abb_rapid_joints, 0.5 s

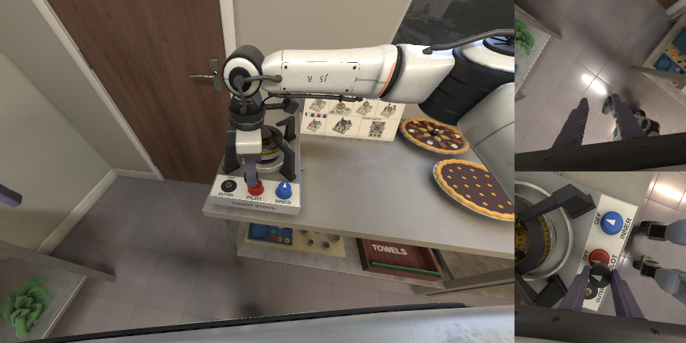R joints 100 13 -96 89 -80 88 -13, 445 -10 133, -1 -1 -100, -100 3 1, 38. L joints 113 89 -87 112 101 -113 -121, 330 449 229, 0 0 -100, 54 -84 0, 44. Torso joints 389. Base. Camera 148 -5 494, 65 -5 -76, -7 -100 0
T_ROB_R: MoveAbsJ [100.0,13.1,-95.7,89.0,-79.8,87.6,-13.2], vmax, fine, tool0;
T_ROB_R: g_MoveTo 37.6;
T_ROB_L: MoveAbsJ [112.6,88.7,-86.9,112.1,100.8,-113.5,-121.4], vmax, fine, tool0;
T_ROB_L: g_MoveTo 43.8;
Set_torso [388.7];
Set_base [0.0,0.0,0.0];

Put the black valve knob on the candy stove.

T_ROB_R: MoveAbsJ [97.7,-0.1,-96.4,72.9,-80.8,86.2,-19.8], vmax, fine, tool0;
T_ROB_R: g_MoveTo 27.6;
T_ROB_L: MoveAbsJ [112.6,88.7,-86.9,112.0,100.9,-113.5,-121.4], vmax, fine, tool0;
Set_base [0.2,0.1,0.0];
